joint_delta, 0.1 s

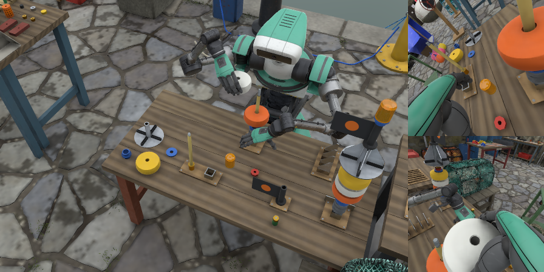R joints 121 39 -37 97 102 -98 45, 511 -89 430, -25 42 -87, 86 50 0, 96, tips 15 -18 120, 21 111 122, 4 110 124, -13 105 122, -28 101 104. L joints 103 36 -54 91 95 -85 -28, 608 67 184, 0 1 -100, -18 98 1, 96, tips 15 25 116, 21 -118 116, 4 -119 118, -12 -119 114, -27 -113 96. Torso joints 31. Base. Camera 1692 352 1523, -58 -30 -76, -44 90 -2

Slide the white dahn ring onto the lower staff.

R510500488512505511515500t498514503i498486504m501489501r501496501l500501499 L503500501501501498501500t500500500i500500500m500500500r500500500l499498497 T499 B500500500
